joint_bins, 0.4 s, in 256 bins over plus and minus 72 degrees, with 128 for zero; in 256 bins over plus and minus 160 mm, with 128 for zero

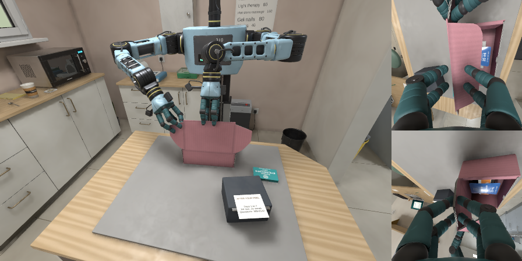R joints 87 47 -98 97 99 -37 -128, 568 -69 1071, 34 61 -71, -94 24 -24, 0, tips 19 -7 130, 19 7 130, -19 8 130, -19 -5 130. L joints 92 23 -89 88 78 -85 65, 552 52 1104, 27 0 -96, -96 0 -27, 28, tips 19 21 131, 19 -23 131, -19 -23 131, -19 21 130. Torso joints 807. Base. Camera 1100 137 1420, -81 -21 -54, -22 97 -4

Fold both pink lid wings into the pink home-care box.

128 128 128 128 128 128 128 0 128 128 128 128 128 128 128 128 128 128 128 128 128 127 126 127 128 131 128 19 128 121 126 128 133 126 128 133 126 128 123 126 129 128 128 128
